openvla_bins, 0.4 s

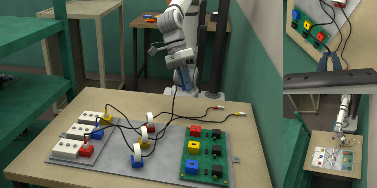R 152 -23 897, 25 97 5, -38 5 93, 13. Base. Camera 519, 0 -89 -45

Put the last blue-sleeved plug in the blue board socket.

127 128 127 126 127 129 0 128 128 128
